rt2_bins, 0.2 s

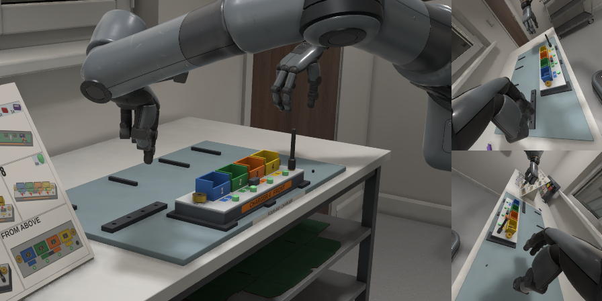R 489 -222 156, -1 0 -100, 41 91 0, 60, tips 17 8 123, 27 84 125, 6 85 124, -13 40 66. L 517 336 156, -1 -1 -100, -42 91 -1, 0, tips 24 -44 81, 23 -47 124, 6 -44 75, -13 -40 67. Base. Camera -140 1297 476, 45 -85 -26, -88 -48 4

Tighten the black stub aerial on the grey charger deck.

0 129 126 128 129 128 127 97 128 128 128 128 128 128 128 128 128 128 128 128 128 128 128 128 128 128 255 128 128 128 128 128 128 128 128 128 128 128 128 128 128 128
